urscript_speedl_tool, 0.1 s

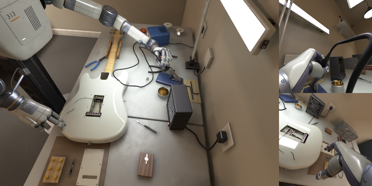R -347 560 287, 0 100 0, 95 0 -31, 88, tips 15 -6 124, 24 96 126, 6 99 125, -10 40 67, -22 39 60. L 121 590 646, 1 33 -94, -52 81 27, 0, tips 16 -42 122, 21 -52 125, 4 -54 124, -12 -61 121, -28 -51 109. Base. Camera 716, 0 79 61, 100 0 0

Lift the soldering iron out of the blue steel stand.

speedl(in_tool([0.000, 0.000, 0.000, 0.00, 0.00, 0.00]), a=5) # right
rq_move(72) # right
set_thumb([0.000, 0.046, 0.002]) # right
set_index([-0.001, -0.053, 0.002]) # right
set_middle([0.000, -0.048, 0.000]) # right
set_ring([0.000, 0.000, 0.000]) # right
set_little([0.000, 0.000, 0.000]) # right
speedl(in_tool([0.115, -0.011, -0.057, 0.00, 0.00, 0.00]), a=5) # left
rq_move(255) # left
set_thumb([0.000, 0.000, 0.000]) # left
set_index([0.000, 0.000, 0.000]) # left
set_middle([0.000, 0.000, 0.000]) # left
set_ring([0.000, 0.000, 0.000]) # left
set_little([0.000, 0.000, 0.000]) # left
set_base([0.000, 0.000, 0.00])
